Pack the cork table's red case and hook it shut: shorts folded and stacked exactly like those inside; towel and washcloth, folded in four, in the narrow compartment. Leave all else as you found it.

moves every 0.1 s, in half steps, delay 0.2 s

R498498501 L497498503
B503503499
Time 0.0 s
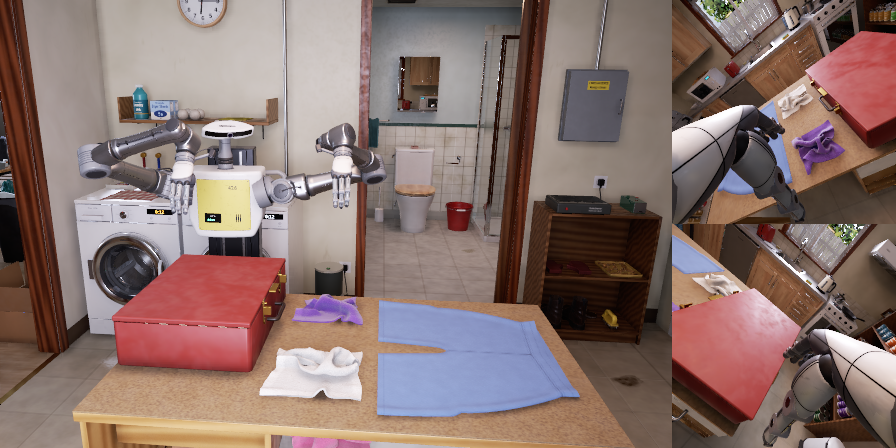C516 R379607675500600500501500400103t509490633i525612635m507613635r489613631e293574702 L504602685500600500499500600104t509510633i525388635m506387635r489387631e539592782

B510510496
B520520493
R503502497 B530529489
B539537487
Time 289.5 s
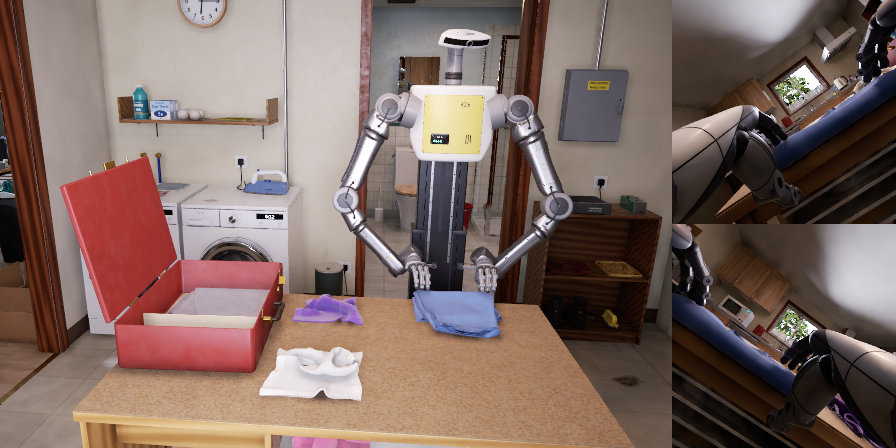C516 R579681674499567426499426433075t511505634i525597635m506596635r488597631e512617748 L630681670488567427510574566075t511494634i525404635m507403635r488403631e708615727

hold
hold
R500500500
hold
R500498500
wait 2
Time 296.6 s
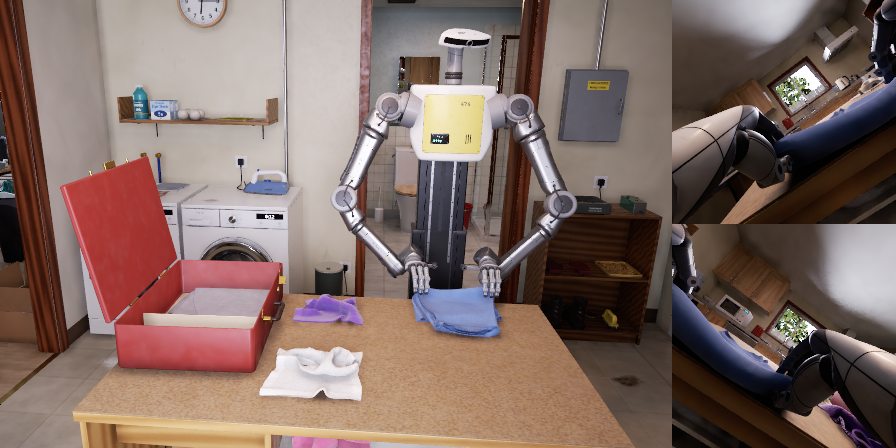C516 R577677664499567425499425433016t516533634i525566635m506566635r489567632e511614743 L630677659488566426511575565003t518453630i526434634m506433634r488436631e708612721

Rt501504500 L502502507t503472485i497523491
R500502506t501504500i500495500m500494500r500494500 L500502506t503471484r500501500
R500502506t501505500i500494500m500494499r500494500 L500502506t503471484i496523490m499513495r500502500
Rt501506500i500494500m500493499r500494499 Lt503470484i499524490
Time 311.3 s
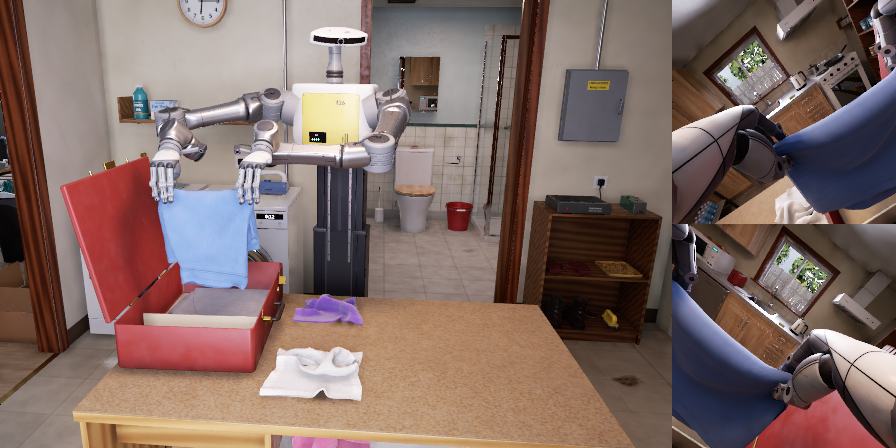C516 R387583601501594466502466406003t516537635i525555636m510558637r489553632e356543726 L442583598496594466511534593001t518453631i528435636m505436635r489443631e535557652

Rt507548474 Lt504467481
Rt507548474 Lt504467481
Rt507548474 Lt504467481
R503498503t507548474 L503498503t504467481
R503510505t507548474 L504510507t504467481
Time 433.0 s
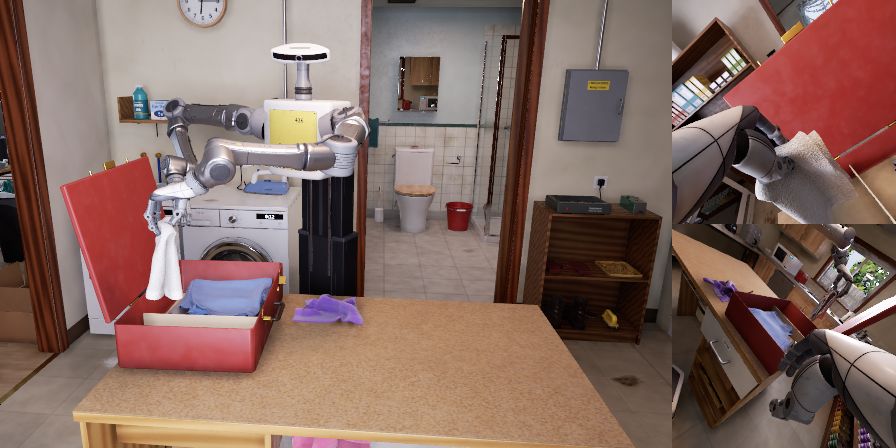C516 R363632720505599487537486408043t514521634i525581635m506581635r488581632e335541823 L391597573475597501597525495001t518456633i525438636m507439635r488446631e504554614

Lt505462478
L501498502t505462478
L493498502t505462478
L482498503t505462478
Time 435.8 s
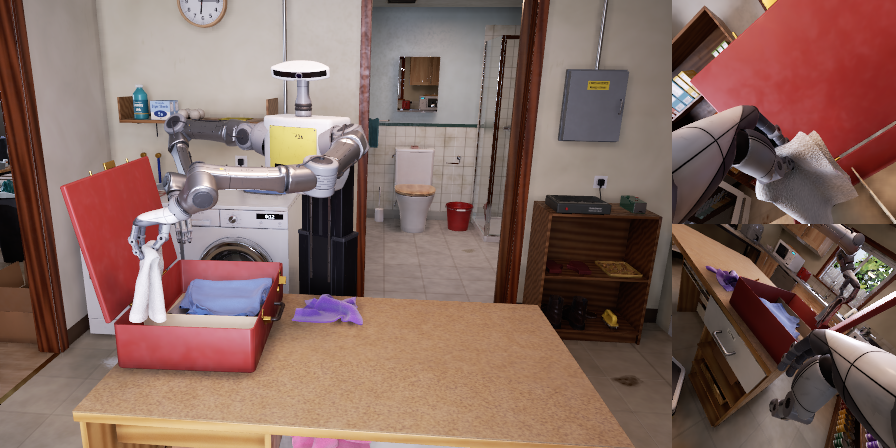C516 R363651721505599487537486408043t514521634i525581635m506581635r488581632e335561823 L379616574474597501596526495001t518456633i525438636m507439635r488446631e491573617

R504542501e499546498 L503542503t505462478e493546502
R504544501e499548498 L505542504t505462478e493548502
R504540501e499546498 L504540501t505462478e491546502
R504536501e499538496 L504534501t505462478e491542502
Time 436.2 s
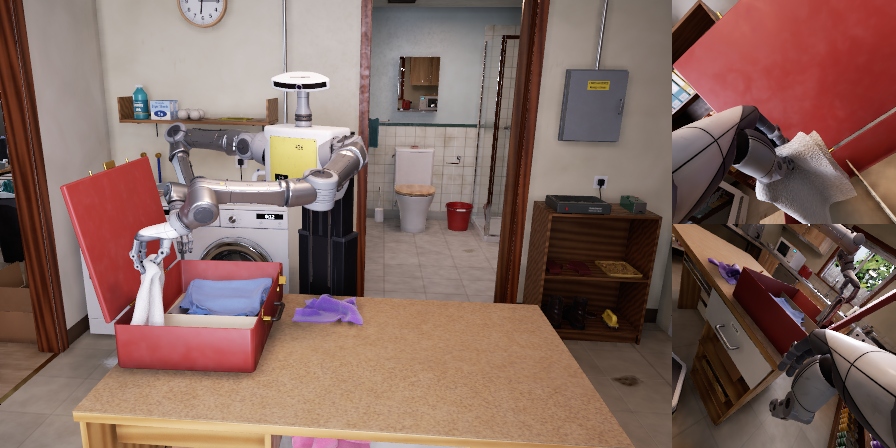C516 R363661720505599487537486408043t514521634i525581635m506581635r488581632e335570823 L379626574474597501596526495001t518456633i525438636m507439635r488446631e491582617

R504524501e499528496 L504524501t505462478e491534502
R502510501 L503510503t505462478
Lt505462478
Lt505462478
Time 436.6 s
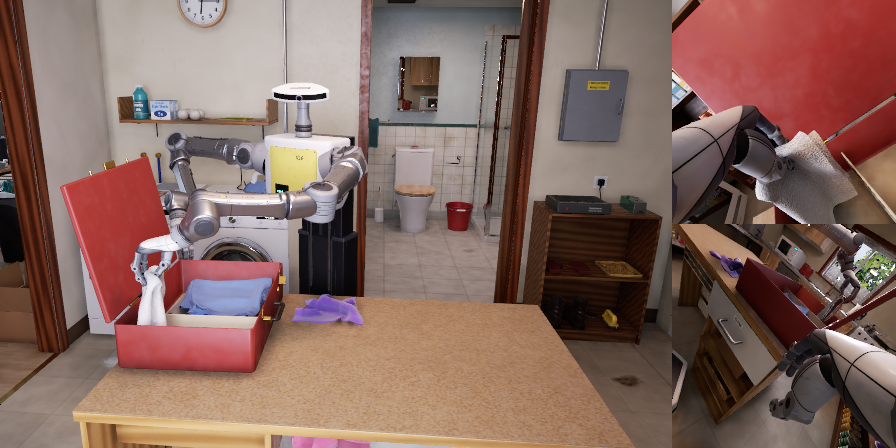C516 R363667720505599487537486408043t514521634i525581635m506581635r488581632e335575823 L379632574474597501596526495001t518456633i525438636m507439635r488446631e491589617

Lt505462478
Lt505462478
L504498501t505462478
Lt505462478
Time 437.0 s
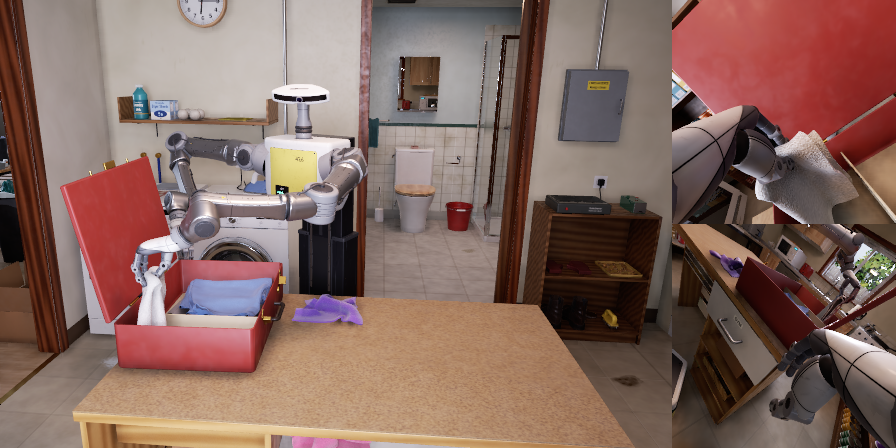C516 R363667720505599487537486408043t514521634i525581635m506581635r488581632e335575823 L379632574474597501596526495001t518456633i525438636m507439635r488446631e491589617

Lt505462478
L506500502t505462478
L508506500t505462478
L510510501t505462478
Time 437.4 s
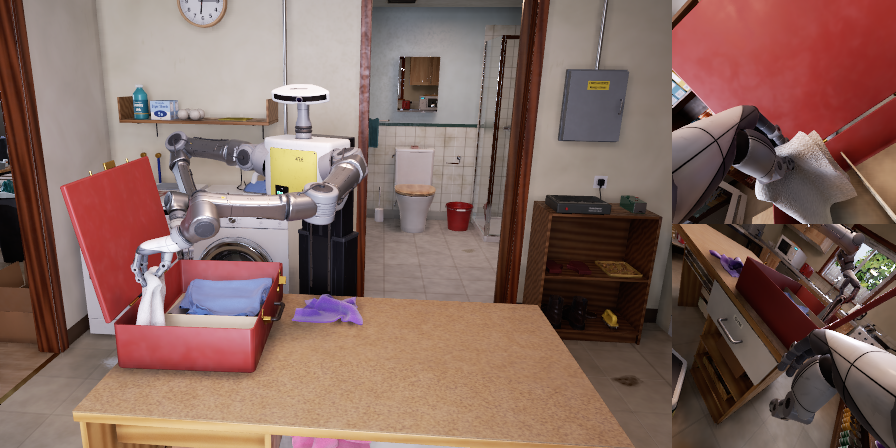C516 R363667720505599487537486408043t514521634i525581635m506581635r488581632e335575823 L379632574474597501596526495001t518456633i525438636m507439635r488446631e491589617

L510510501501500502500t505462478
L510510501t505462478
L512510501t505462478
L515508500499502502500t505462478
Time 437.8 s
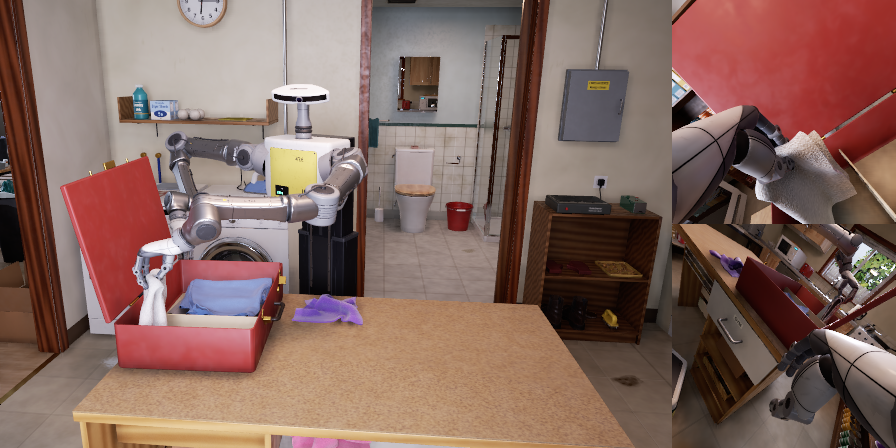C516 R363667720505599487537486408043t514521634i525581635m506581635r488581632e335575823 L381634574473596502596527495001t518456633i525438636m507439635r488446631e492591617

L520510501t505462478
L525510501t505462478
L527510501501500504500t505462478
L527508499t505462478
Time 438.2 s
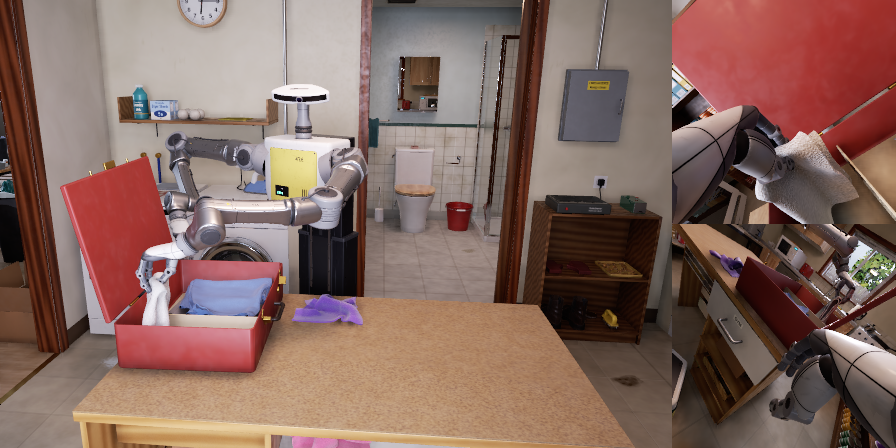C516 R363667720505599487537486408043t514521634i525581635m506581635r488581632e335576823 L383637574473596502596527495001t518456633i525438636m507439635r488446631e496593616

L527512501t505462478
L527510499499502502500t505462478
L527510501t505462478
L527512501501500502500t505462478
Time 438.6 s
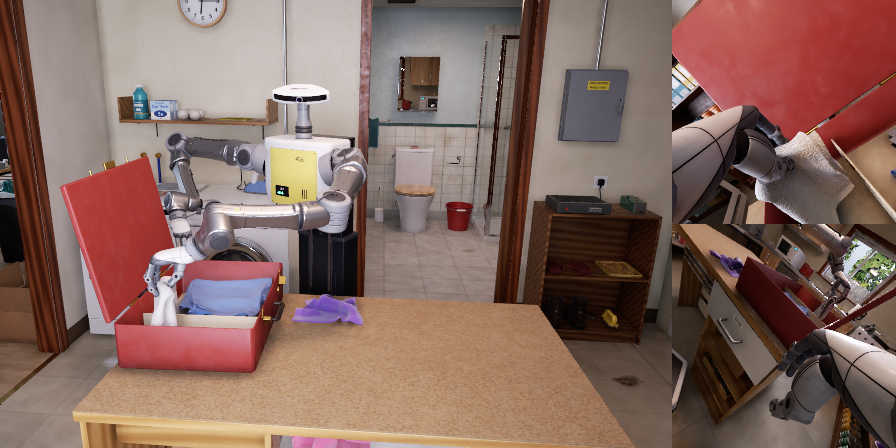C516 R363667720505599487537486408043t514521634i525581635m506581635r488581632e335575823 L388639574471596502595529495001t518456633i525438636m507439636r488446631e500595616

L527512499t505462478
L529514500t505462478
L527512501t505462478
L527512501t505462478
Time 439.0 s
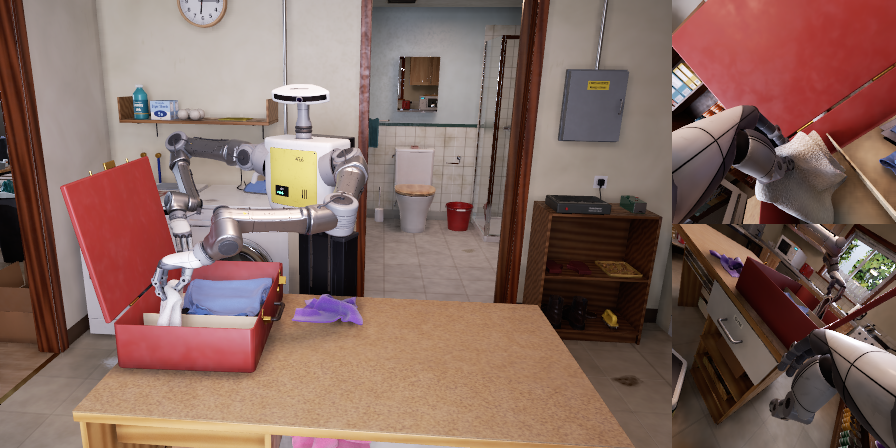C516 R363667720505599487537486408043t514521634i525581635m506581635r488581632e335575823 L392642573470595502595530495001t518456633i525438636m507438636r488446631e506597616

L527514499t505462478
L527514499t505462478e516504500
L527512499t505462478
L527512499t505462478
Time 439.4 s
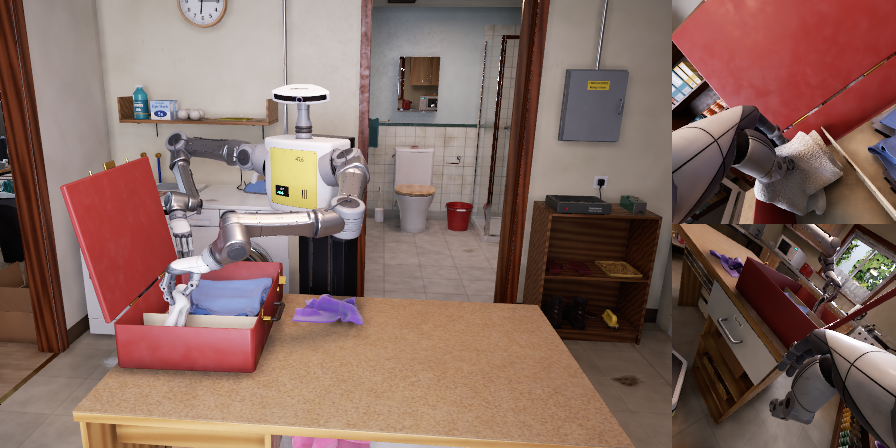C516 R363667720505599487537486408043t514521634i525581635m506581635r488581632e335576823 L398645573470595502595531495001t518456633i525438636m507438636r488446631e512599616

R503498503 L527516501500502500500t505462478
L527516501t505462478
L527516501t505462478
L525518501499500498500t505462478
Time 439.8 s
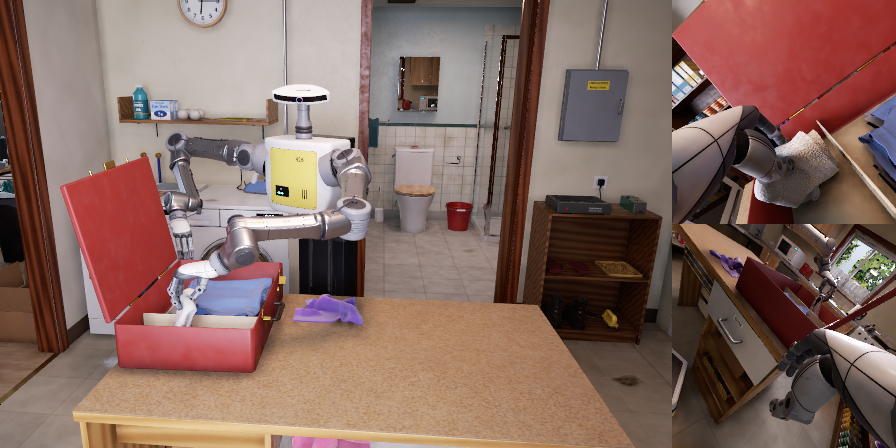C516 R363667720505599487537486408043t514521634i525581635m506581635r488581632e335575823 L403649573470595502595531495001t518456633i525438636m507438636r488446631e516601616

L525520501t505462478
L525518501499502498500t505462478
L525518499501502496500t505462478
L525518499t505462478
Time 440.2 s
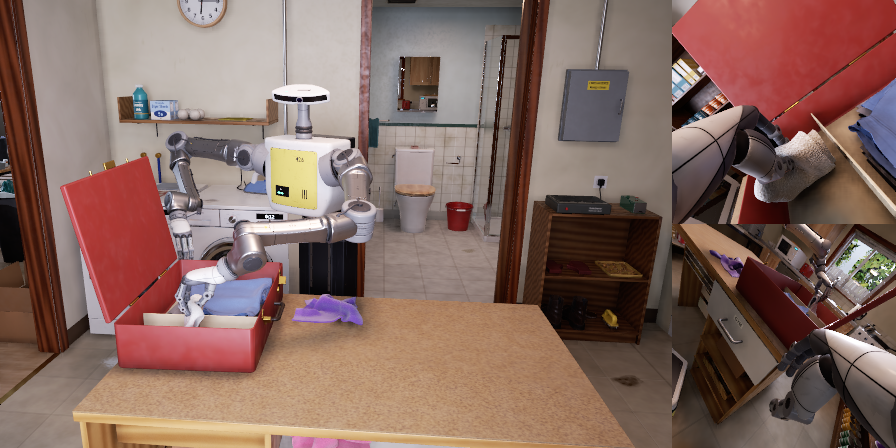C516 R363667720505599487537486408043t514521634i525581635m506581635r488581632e335575823 L408653573471596502595529495001t518456633i525438636m507439635r488446631e520602616

L525520501499500498500t505462478
L525518501499500498500t505462478
L525518501t505462478
L522518502501502496500t505462478
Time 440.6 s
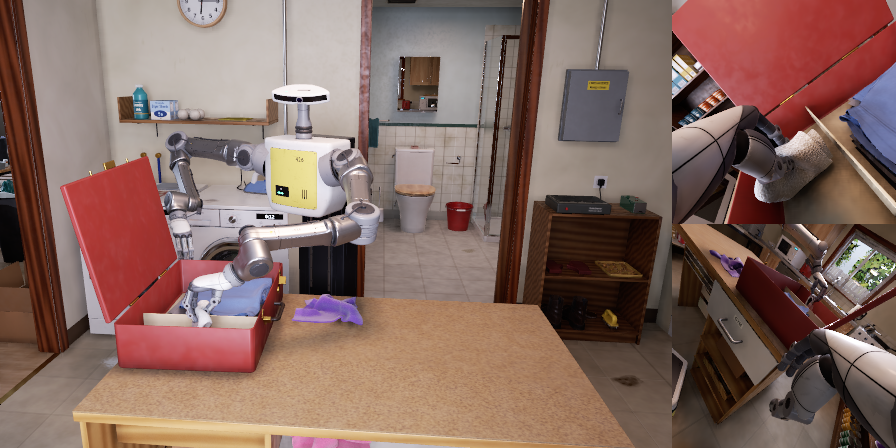C516 R363667720505599487537486408043t514521634i525581635m506581635r488581632e335575823 L413657572473596501596527495001t518456633i525438636m507439635r488446631e522604617

L518516501499502496500t505462478
L516514500499500496500t505462478
L516514500499500496500t505462478
L516512500499500496500t505462478
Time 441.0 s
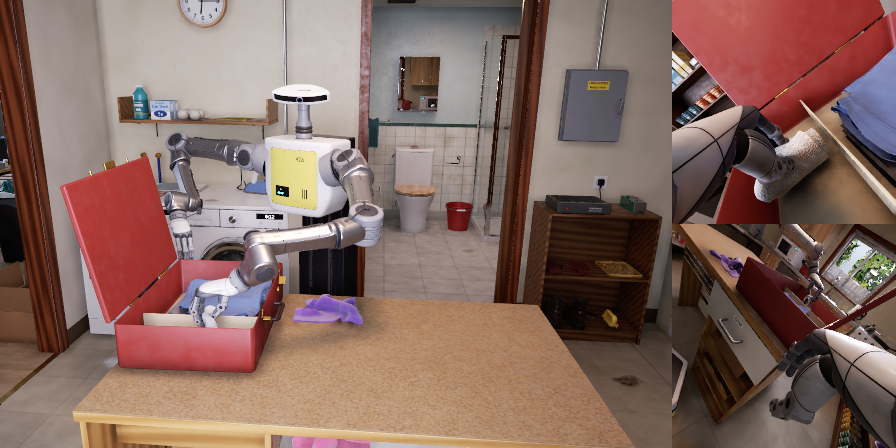C516 R363667720505599487537486408043t514521634i525581635m506581635r488581632e335575823 L417661572475597502597525494001t518456633i525438636m507439635r488446631e524605617

L516512500499500496500t505462478
L516514500499500496500t505462478
L516514502499502496500t505462478e498498499
L516514502501502496500t505461478
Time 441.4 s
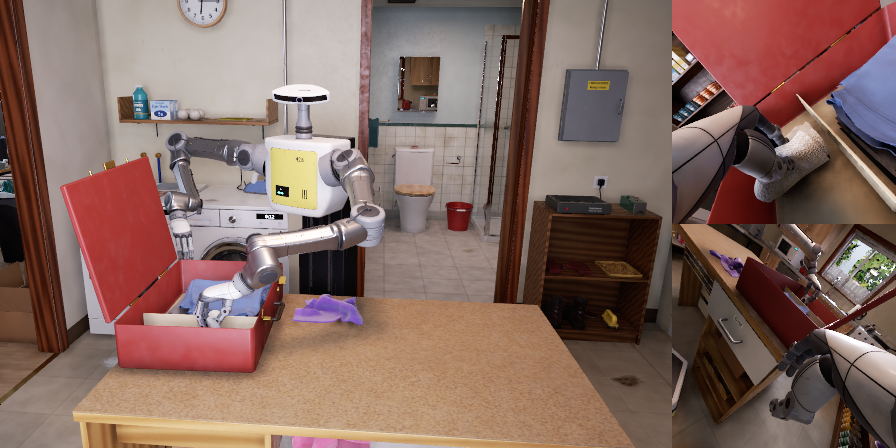C516 R363667720505599487537486408043t514521634i525581635m506581635r488581632e335575823 L420664572478598501597522495001t518456633i525438636m507439635r488446631e526605618

L516512500501500496500t505461478
L516514500499500496500t505461478
L516512500t505461478
L512510501499502498500t505461478
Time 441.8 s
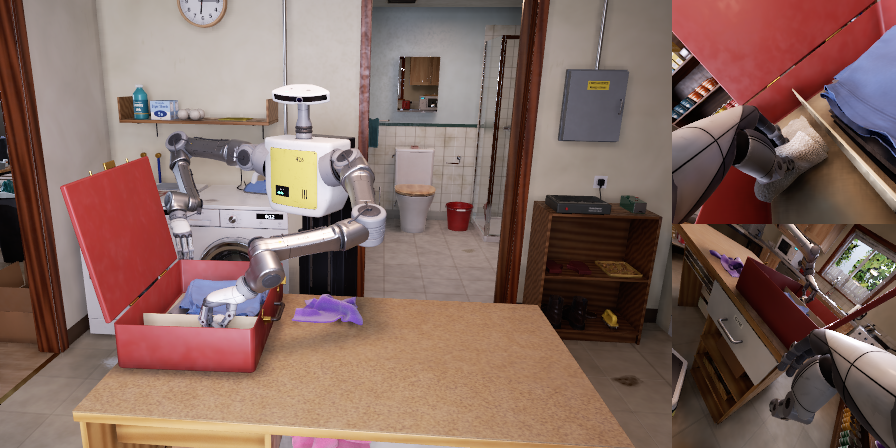C516 R363667720505599487537486408043t514521634i525581635m506581635r488581632e335575823 L423667572481598501598519495001t518456633i525438636m507439635r488446631e527605618

Lt505461478
L501500502501500498500t505461478
L501498502t505461478
Lt505461478
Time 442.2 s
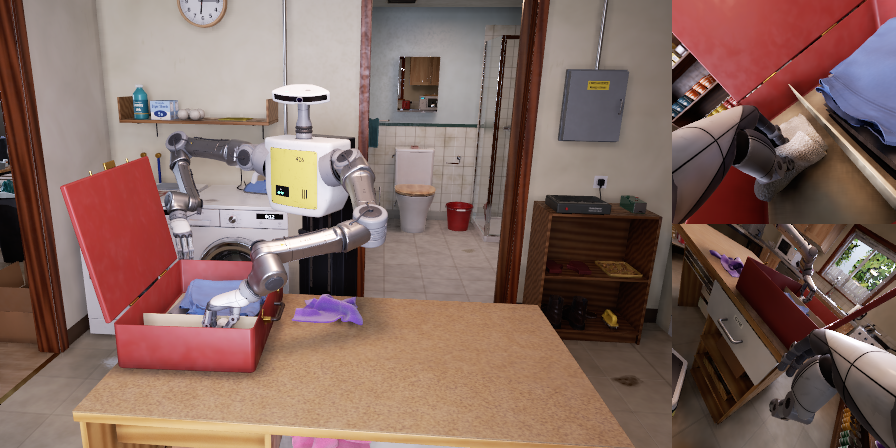C516 R363667720505599487537486408043t514521634i525581635m506581635r488581632e335575823 L425669572482598501598518494001t518456633i525438636m507439635r488446631e527606618

Lt505461478
Lt505461478
Lt505461478
Lt505461478
L500496500t505461478
Lt505461478
L501498502t505461478
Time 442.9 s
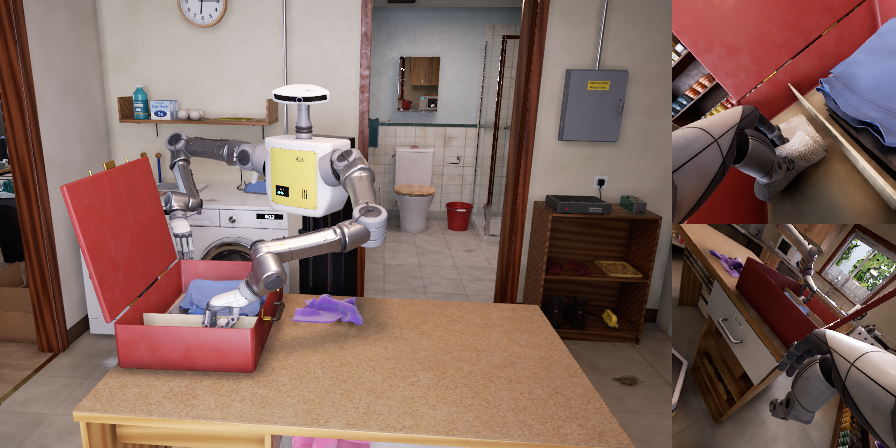C516 R363667720505599487537486408043t514521634i525581635m506581635r488581632e335575823 L424669572483599501598517495001t518456633i525438636m507439635r488446631e527605618

Lt505461478
Lt505461478
Lt505461478
Lt505461478
L504500501t505461478
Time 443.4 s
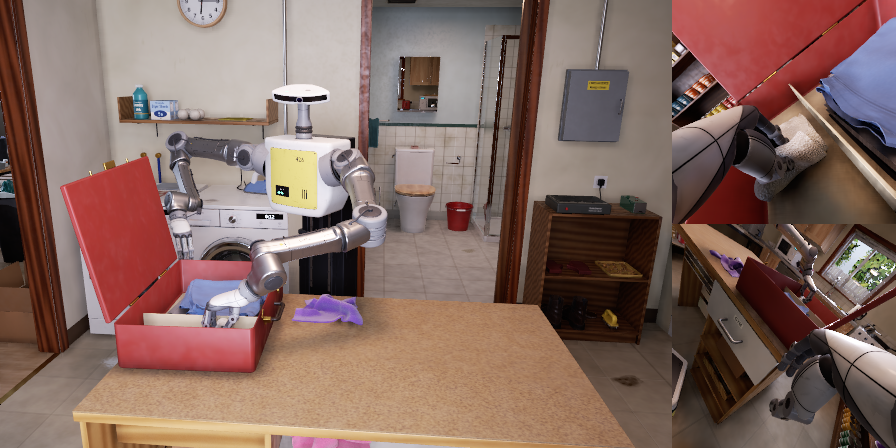C516 R363667720505599487537486408043t514521634i525581635m506581635r488581632e335575823 L424669572483599501598517495001t518456633i525438636m507439635r488446631e527605618

L508502500t505461478
L512502501t505461478
L512502501t505461478
L510504501t505461478
L510504501t505462478
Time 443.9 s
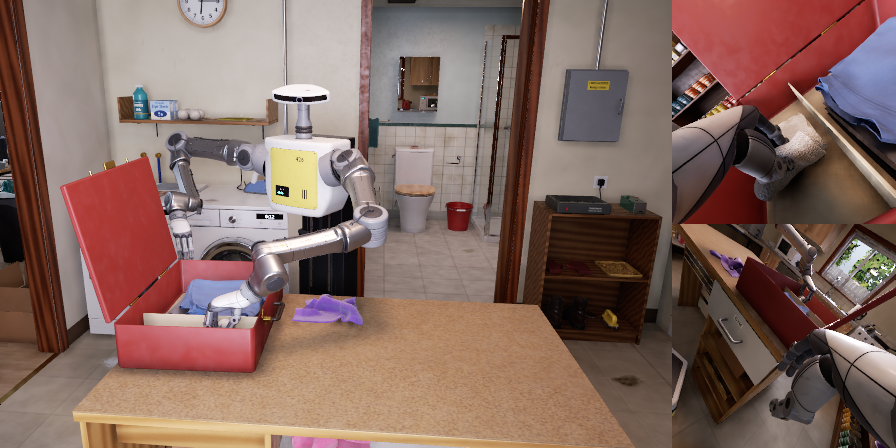C516 R363667720505599487537486408043t514521634i525581635m506581635r488581632e335575823 L426670572483599501598517495001t518456633i525438636m507439635r488446631e528606618

Lt504469485i496522491m499512495r500499500
L506498502t501487495i498511496m499505498r500495500
Lt499502501i500502499m500501500r500493500
Lt499504501i501501499m500500499r500494500
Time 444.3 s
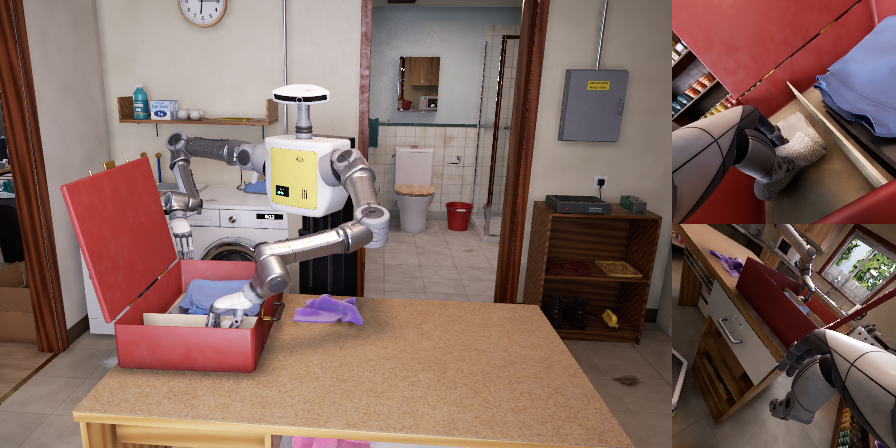C516 R363667720505599487537486408043t514521634i525581635m506581635r488581632e335575823 L427671572483599501598517495003t517457634i524438636m506438636r488444631e529606618

Lm500501499
Li500503499m500502499
Lt500501499i500500499m500499499r500497500
Lt500501499
Li499500499
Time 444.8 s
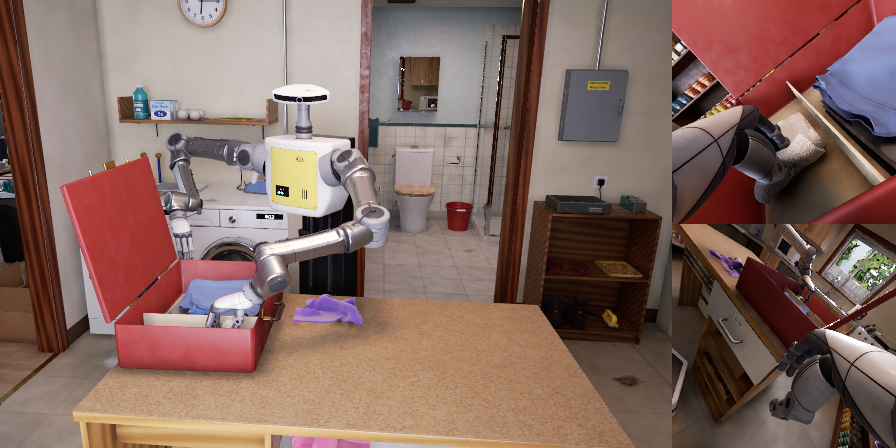C516 R363667720505599487537486408043t514521634i525581635m506581635r488581632e335575823 L427671572483599501598517495010t516463635i525437636m506437636r488438631e529606618

Lt500500499i499499499m500499500r500498500
L502498501499500502500t500502499i499497499m500497500r500497500
hold
Lt499505499i500495500m500495500r500496500
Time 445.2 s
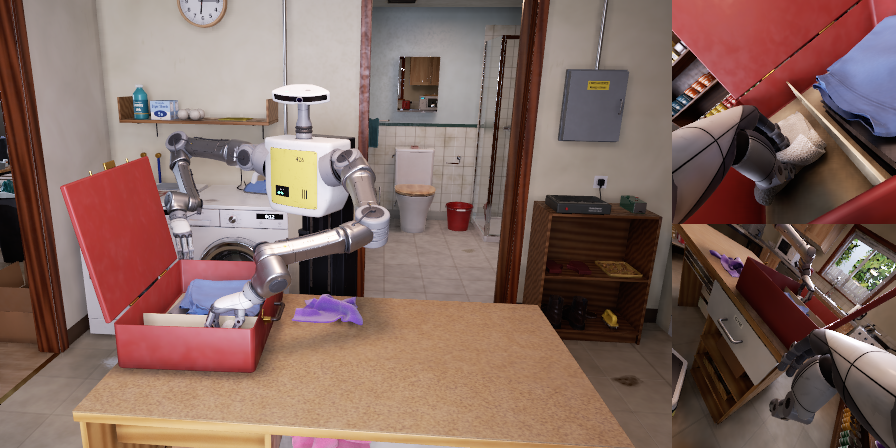C516 R363667720505599487537486408043t514521634i525581635m506581635r488581632e335575823 L427671572483599501598517495013t516465634i525436635m506436635r488435631e529606618

Lt499503500i500496501r500496500
L501496502t499503501i501496501m500496500r500495500
L501494502501500498500t500502501i500497501m500497500
L501492502t500503500i500497500m500496500r500496500
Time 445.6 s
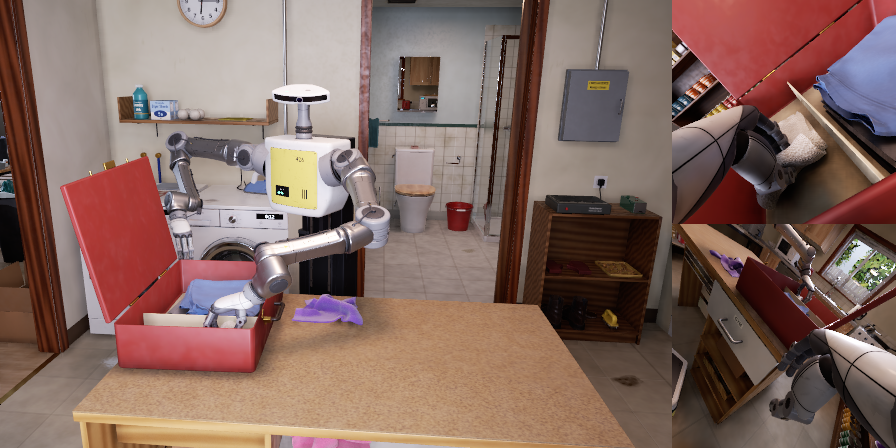C516 R363667720505599487537486408043t514521634i525581635m506581635r488581632e335575823 L427671571482598501598518495023t515470633i524430635m506430635r488430631e529606618

L501494502499500498500t500501500i500499500m500499500r500499500
L501494502t499503500i500496500m500497500r501496500
L500494500499500498500t500502500i500498500m500499500r501498500
L500494500501500498500t499504500i500495500m500495500r500496500
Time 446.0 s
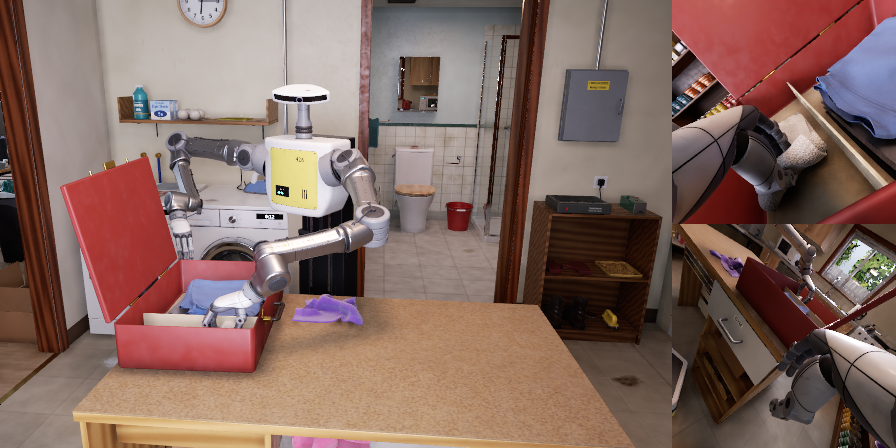C516 R363667720505599487537486408043t514521634i525581635m506581635r488581632e335575823 L427670572484599501599516495029t515472634i525427635m507427635r488426631e529605618

L499494502501500498500t500501500i500499500m500499500r500499500
L501492502t499504500i500496500m500496500r500497500
L501492502499500498500t500501500i500499500m500499500r500499500
L502486501t499504500i500496500m500496500r500496500
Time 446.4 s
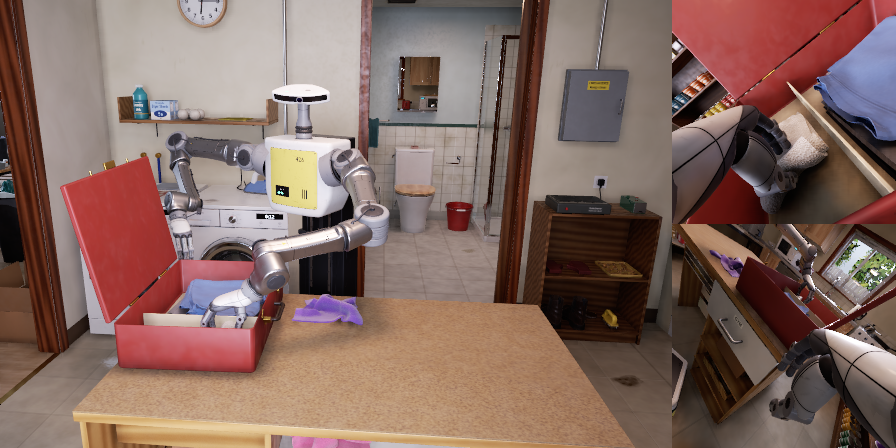C516 R363667720505599487537486408043t514521634i525581635m506581635r488581632e335575823 L427669572485599501599515495036t514475634i525423635m507423635r489422632e528605618

L502478501501500498500t500501500i500499500m500499500r500499500
L502472501501500498500t500503500i500498500m500497500r500497500
L501470502t500501500m500499500r500499500
L501470502499500498500t500502500i500498500m500498500r500498500
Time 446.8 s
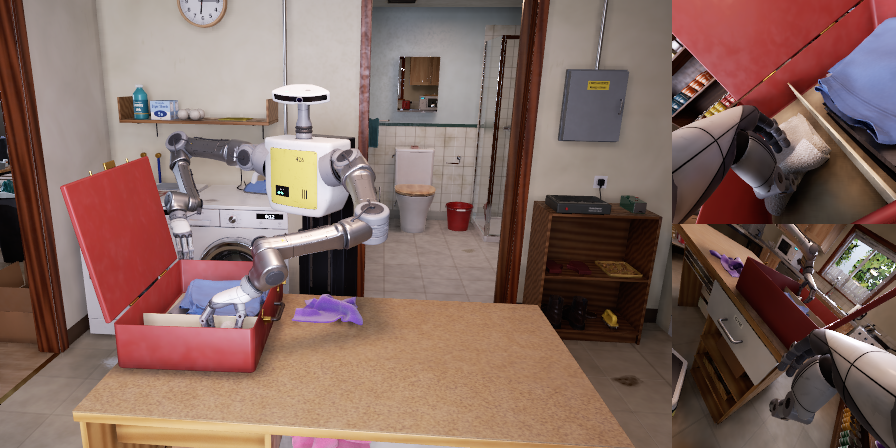C516 R363667720505599487537486408043t514521634i525581635m506581635r488581632e335575823 L427666572487599501599513495042t514479634i525420635m507420635r489419632e529602617

L502470501i500499500e492478492
L502472501501500498500i500499500
L501470502501500498500t500501500
L501464502
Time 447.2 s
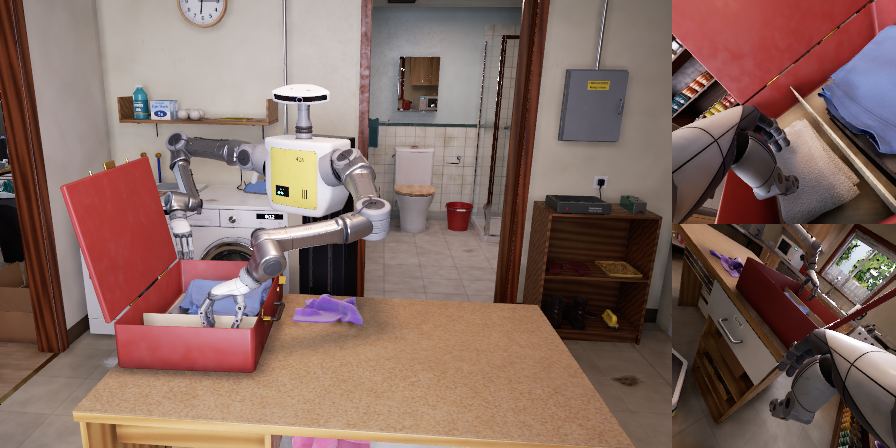C516 R363667720505599487537486408043t514521634i525581635m506581635r488581632e335575823 L427660571488599500599512495046t513480634i525418635m507418635r489417632e529598616

L502452501
L504448501
L504446501
L504448501
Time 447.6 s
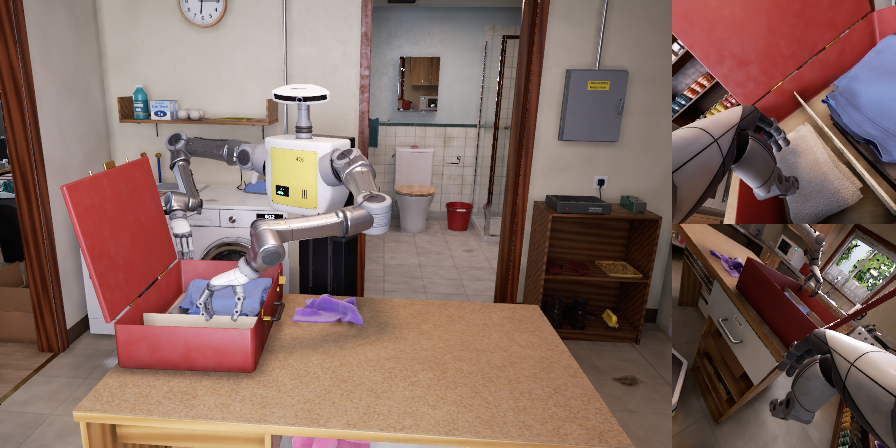C516 R363667720505599487537486408043t514521634i525581635m506581635r488581632e335575823 L427652571489599500599511495047t513481634i525418635m507418635r489417632e530594615

L504448501
L504446501
L503446503
L506448502e495470495
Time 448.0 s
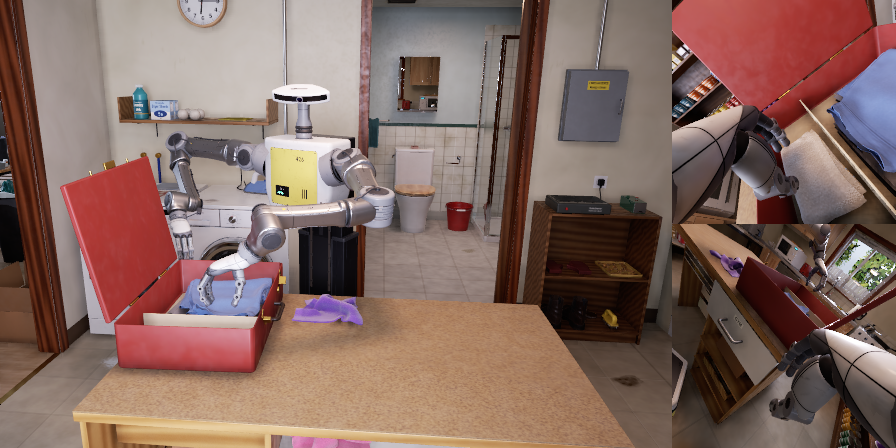C516 R363667720505599487537486408043t514521634i525581635m506581635r488581632e335575823 L427642571489599500599511495047t513481634i525418635m507418635r489417632e532589615

L504450501
L504466501
L501486502
hold
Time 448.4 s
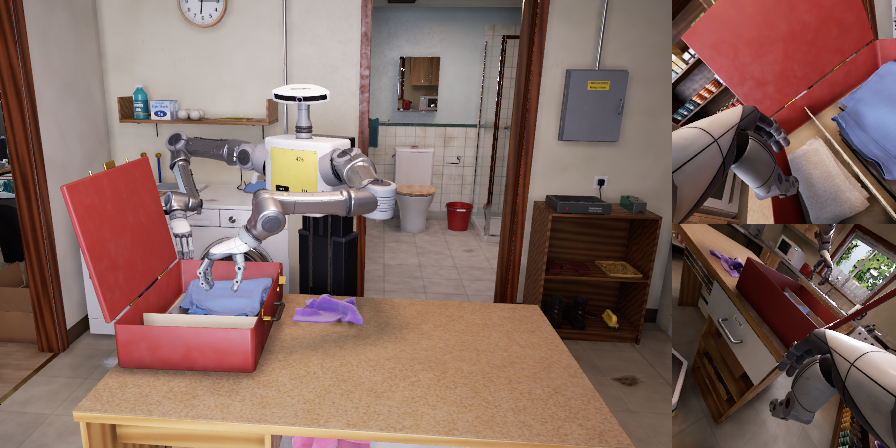C516 R363667720505599487537486408043t514521634i525581635m506581635r488581632e335575823 L428633571489599500599511495047t513481634i525418635m507418635r489417632e532584614

L502498501
hold
R504490501e499494498 L503490503e494492498
R504474501e499478498 L501474502e494478500
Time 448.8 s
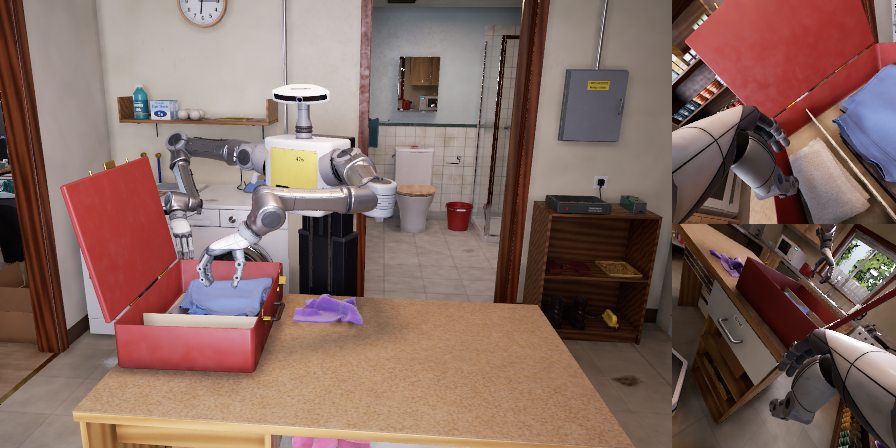C516 R363667720505599487537486408043t514521634i525581635m506581635r488581632e335575823 L428631571489599500599511495047t513481634i525418635m507418635r489417632e532583614

R501458502e499460498 L501456502e492464500
R501446502e499448498 L502444501e492452500
R503442503e499444498 L503442503e492450498
R504446501e499450498 L504448501e492454498
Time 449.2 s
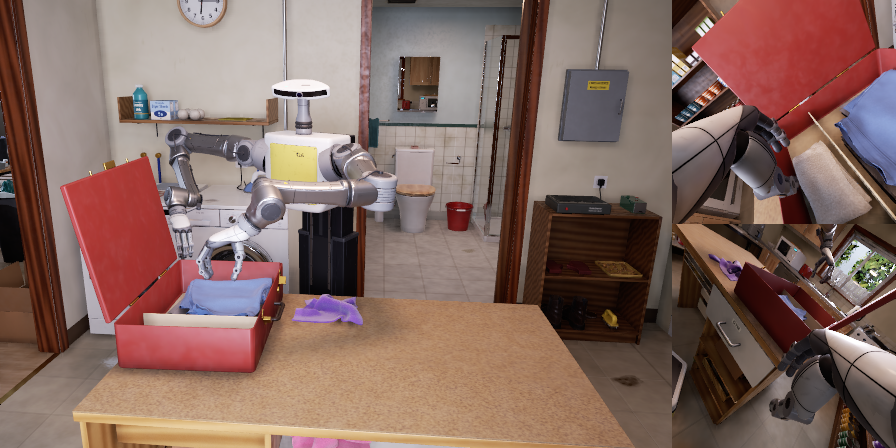C516 R363660720505599487537486408043t514521634i525581635m506581635r488581632e335568823 L428624572489599500599511495047t513481634i525418635m507418635r489417632e532576614

R502456501e499460498 L502456501e494458500
R502462501e497466497 L502462501e492460500
R501472502e497476497 L501470502e494466498
R503486503
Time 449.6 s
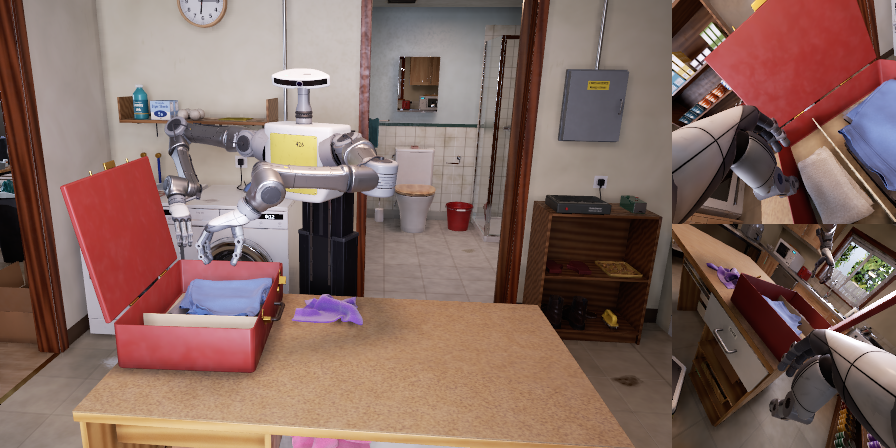C516 R363650720505599487537486408043t514521634i525581635m506581635r488581632e335558823 L428614571489599500599511495047t513481634i525418635m507418635r489417632e532567614

hold
R502498501
hold
hold
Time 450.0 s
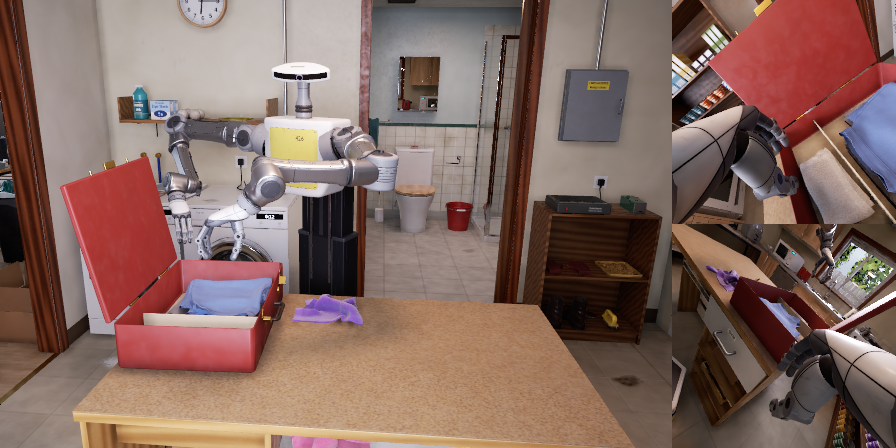C516 R363649721505599487537486408043t514521634i525581635m506581635r488581632e335557823 L428613572489599500599511495047t513481634i525418635m507418635r489417632e532565614

B499501501
B496506506
B490515515
B482524525
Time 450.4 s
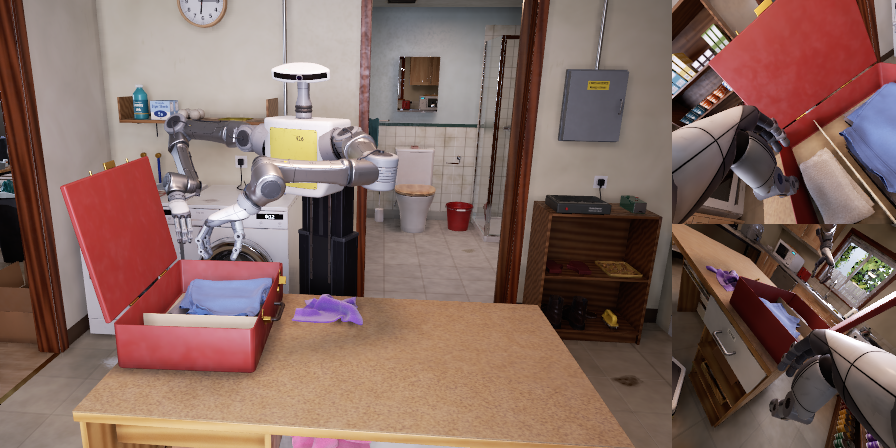C516 R363649720505599487537486408043t514521634i525581635m506581635r488581632e335557822 L429613572489599500599511495047t513481634i525418635m507418635r489417632e534565615

B475533534
B469541543
B465547549
B461551554
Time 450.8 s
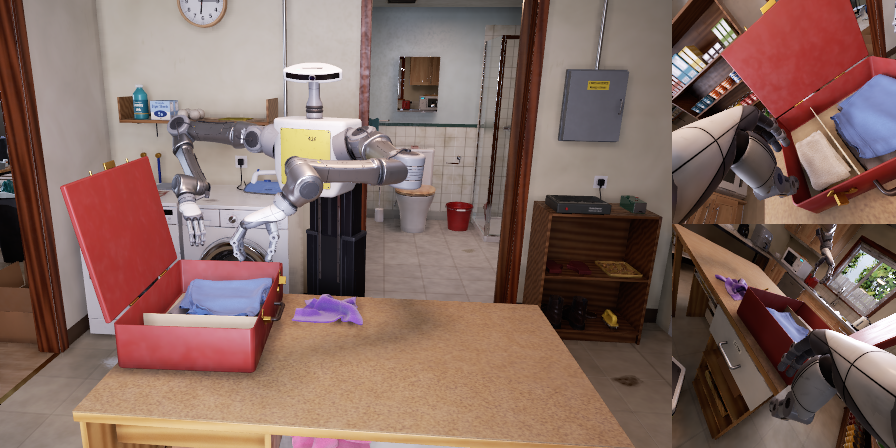C516 R379649712506599487544486411043t514521634i525581635m506581635r488581632e342557814 L456613569490599499599511503047t513481634i525418635m507418635r489417632e553564619

B458554558
B456556560
B457556559
B459554557
